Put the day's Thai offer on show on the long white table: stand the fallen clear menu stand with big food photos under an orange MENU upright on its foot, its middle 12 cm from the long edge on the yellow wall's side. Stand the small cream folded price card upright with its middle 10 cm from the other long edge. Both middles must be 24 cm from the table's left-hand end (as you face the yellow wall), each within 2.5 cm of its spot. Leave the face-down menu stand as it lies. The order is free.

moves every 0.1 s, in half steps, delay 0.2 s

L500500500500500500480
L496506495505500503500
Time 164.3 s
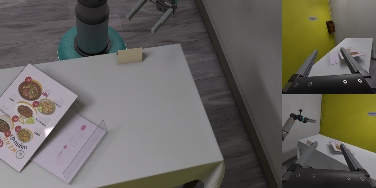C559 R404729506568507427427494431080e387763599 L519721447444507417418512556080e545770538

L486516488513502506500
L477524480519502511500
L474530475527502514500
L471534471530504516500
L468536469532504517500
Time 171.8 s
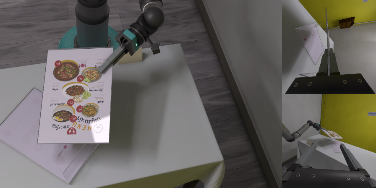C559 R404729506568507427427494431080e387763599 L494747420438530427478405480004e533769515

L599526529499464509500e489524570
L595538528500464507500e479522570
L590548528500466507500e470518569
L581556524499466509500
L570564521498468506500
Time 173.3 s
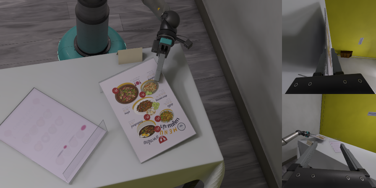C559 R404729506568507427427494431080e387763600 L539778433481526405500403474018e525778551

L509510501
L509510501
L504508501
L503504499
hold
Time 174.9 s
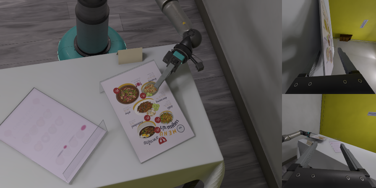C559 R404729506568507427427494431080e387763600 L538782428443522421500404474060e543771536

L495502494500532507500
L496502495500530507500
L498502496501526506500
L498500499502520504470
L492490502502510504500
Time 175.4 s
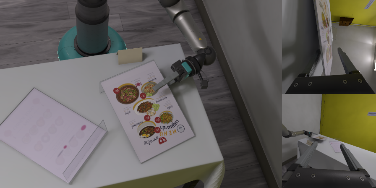C559 R404729506568507427427494431080e387763600 L536782426420515443500403474060e550761517

L487482501
L492486502500500500500
hold
hold
L500500500500500500470
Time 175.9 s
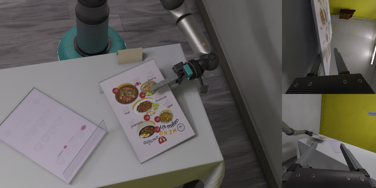C559 R404729506568507427427494431080e387763600 L534780426414513450500403474030e551757512

hold
hold
hold
hold
hold
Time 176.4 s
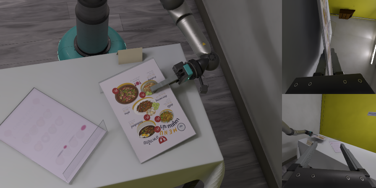C559 R404729506568507427427494431080e387763600 L534780426414513450500403474009e551757512

L500500500
L500484500
L500464500
L500448500
L500446500
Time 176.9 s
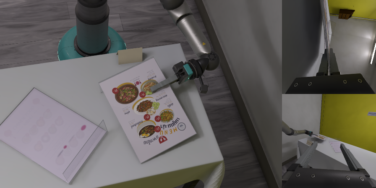C559 R404729506568507427427494431080e387763600 L534779426414513450500404474004e551757512

L500464500
hold
hold
L500496500
L500494500497500501500
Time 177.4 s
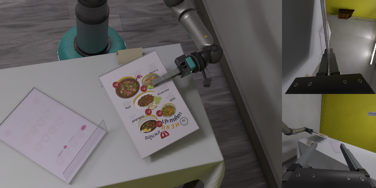C559 R404729506568507427427494431080e387763600 L534769426414514450499404473004e553757515

L501488498491500496500
L502480494484498492500
L501472491479496488500e496506502
L501466488476496486500e494506501
L499460484472496484500e497502501
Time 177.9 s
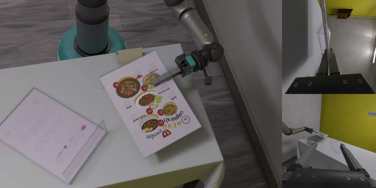C559 R404729506568507427427494431080e387763600 L534766425415515449495402480004e553757515

L501456481469496481500e501500498
L502456479467496480500e501500496
L501456477467496480500e497498493
L500458476469496479500e497496491
L501460474469494479500e496494488
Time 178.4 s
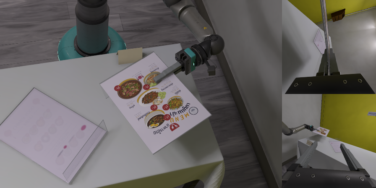C559 R404729506568507427427494431080e387763599 L535756420420515442478403505004e553758515

L501462470467494480500e494494484
L501464467467496480500e495492479
L500472461469496479500e493492476
L500480457469494479500e489490473
L500494457467494480500e484494474
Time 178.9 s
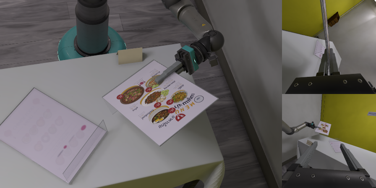C559 R404729506568507427427494431080e387763600 L535746412426513434458414530004e552756512

L501508460467494480500e481498475
L499524466469496479500e479502481
L500530471469496479500e479506485
L500536478469494479500e476510489
L500538483467494480500
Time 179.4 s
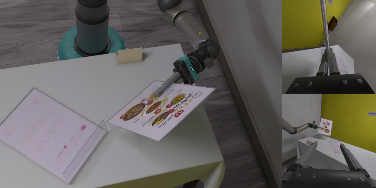C559 R404729506568507427427494431080e387763600 L535749401431508428441436550004e548754505

L499538487469496479500
L500538490470496480500
L502534494475496483500
L501534496480496486500
L501538496487498491500
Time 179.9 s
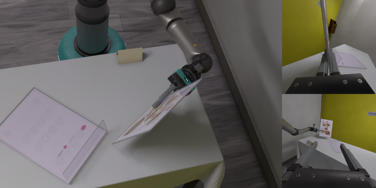C559 R404729506568507427427494431080e387763600 L535759397435500424429464561004e542756502

L499544497
L501538498
L500526500
L500512500
hold
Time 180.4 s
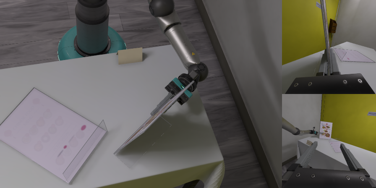C559 R404729506568507427427494431080e387763600 L535770396436498423427472562004e541755499

hold
L499504502500500500526
hold
hold
hold
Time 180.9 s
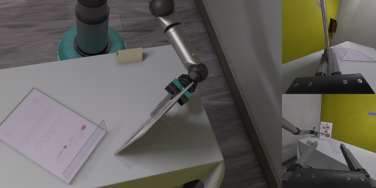C559 R404729506568507427427494431080e387763600 L535770396436499423426472562012e541754499

hold
hold
hold
hold
L515498517504502498524
L531496533507502493500
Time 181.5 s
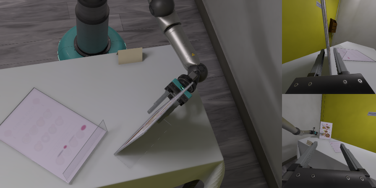C559 R404729506568507427427494431080e387763600 L535770396436498423427472562030e541754499

L545494550511504491500
L550492561513506487500e539510549
L550488573517510482500e545506555
L540488583517512478500e550502558
L520488584515516474500
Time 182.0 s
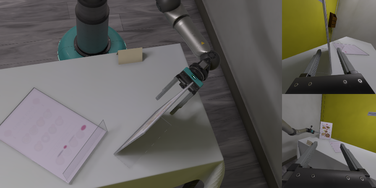C559 R404729506568507427427494431080e387763600 L545769408433511426427473562054e547757508

L499490579515518471500
L484492574513520470500
L474492570512522472500
L469492566512522472500
L466492564510522471500
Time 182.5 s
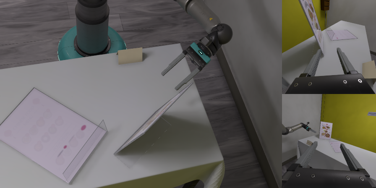C559 R404729506568507427427494431080e387763599 L547766429430538440431482570054e558757523

L463492562510522471500
L461492561509522472500e515488520
L461492561509524472500e514488515
L461494561509522470500
L459494559509522470500
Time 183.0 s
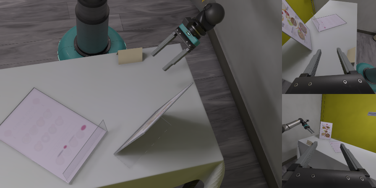C559 R404729506568507427427494431080e387763599 L537764446434562458442493581054e564753532

L461496558509522472500
L462498556509524472500
L463502555510524471500
L465508551509522472500
L470514545508520474500e518466491
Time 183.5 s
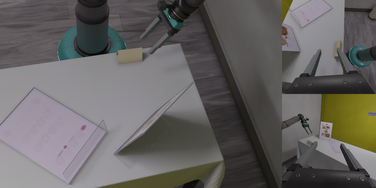C559 R404729506568507427427494431080e387763599 L527763462447582477459500591054e569748534

L476528532509518477500e521460490
L480542518508514481500e515468489
L487548508505510486500e507482490
L492542502502508489500
L497526501
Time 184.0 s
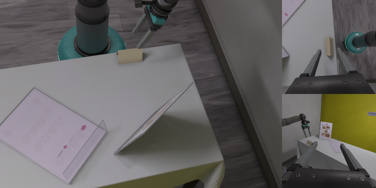C559 R404729506568507427427494431080e387763600 L520770470464593490474500597054e573740531

L498510499501502498500
L500500500
hold
L500502500500500500497
L497522498
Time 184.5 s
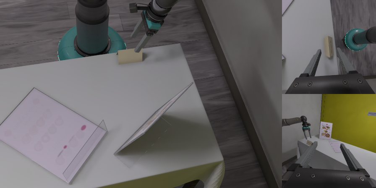C559 R404729506568507427427494431080e387763599 L519775470467594492477500597054e574738529

L492542494
L490550493500500500497
L491548496
L492540497499500502497
L492530497
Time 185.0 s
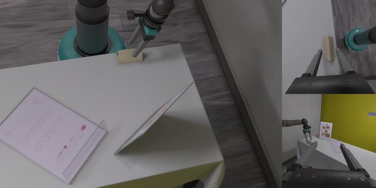C559 R404729506568507427427494431080e387763599 L517783469467594493477500597048e573739530

L495518497500500500497
L498506499
L500500500500498500497
hold
L500500500500500500497
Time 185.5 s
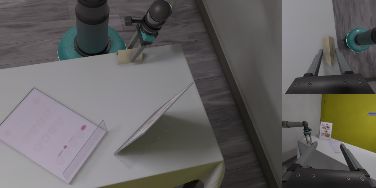C559 R404729506568507427427494431080e387763600 L516789469467594493477500597039e573741530

hold
L500500500500500500497
hold
L500500500500500500497
hold
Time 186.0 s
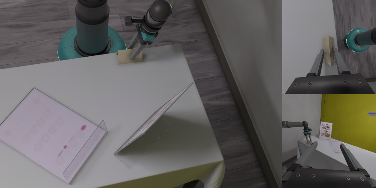C559 R404729506568507427427494431080e387763600 L516789469467594492477500597033e573741530

L500500500500500500497
hold
L500500500500500500497
hold
hold
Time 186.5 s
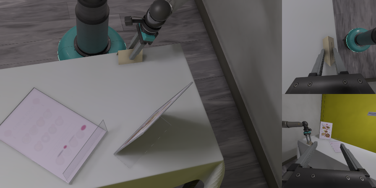C559 R404729506568507427427494431080e387763599 L516789469467594492477500597027e572741530

L500498500
L500490500
L500482500
L500474500
L500470500
L500478500
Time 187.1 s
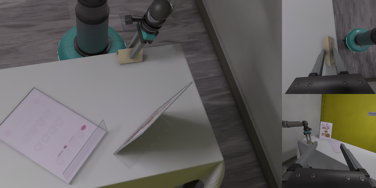C559 R404729506568507427427494431080e387763599 L516787469467594492477500597027e573740530

hold
hold
hold
L497498479
L495498458500498500500
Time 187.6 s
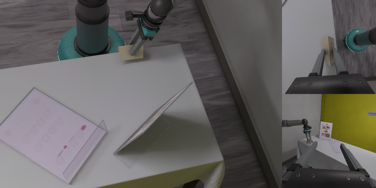C559 R404729506568507427427494431080e387763599 L516783469467594492477500597027e573739529

L492502441
L492510437500498500500
L494520445
L495528458499496502500
L498528474
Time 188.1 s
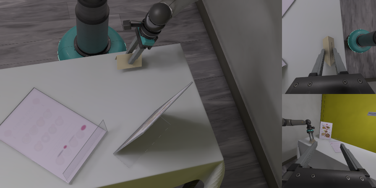C559 R404729506568507427427494431080e387763600 L515783458467594492476499597027e572735518

L499524487498500499500
L499514497
hold
hold
L500504500500500500517
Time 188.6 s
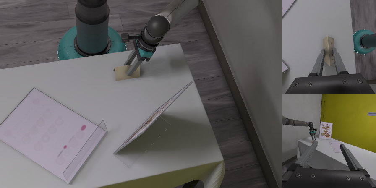C559 R404729506568507427427494431080e387763600 L514789452467594492475500597027e570733513

hold
hold
hold
L501498503500500500536
L501482503
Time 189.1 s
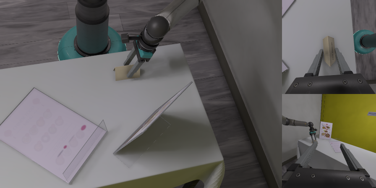C559 R404729506568507427427494431080e387763600 L514790451467594492475500597044e570733513

L499460504
L498438513
L498424525
L497424539
L497432547
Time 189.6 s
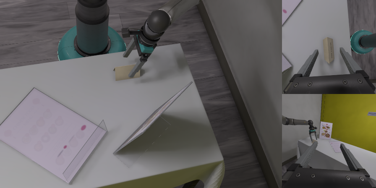C559 R404729506568507427427494431080e387763599 L514782453467594491475500597079e571732514

L497448547
L496462541
L499480526
L499492512
hold
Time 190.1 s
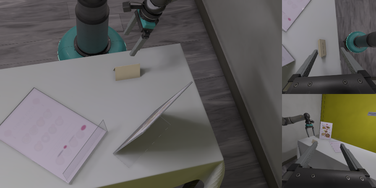C559 R404729506568507427427494431080e387763599 L513765464467594491474500597080e572734519

hold
hold
hold
hold
hold
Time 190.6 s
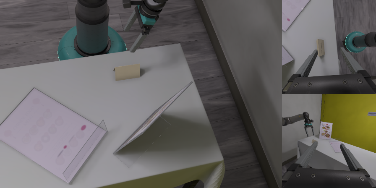C559 R404729506568507427427494431080e387763599 L513764465467594492475500597080e572734519

hold
hold
hold
hold
hold
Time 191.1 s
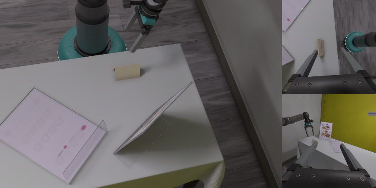C559 R404729506568507427427494431080e387763599 L513764465467594492475500597080e572734519

done
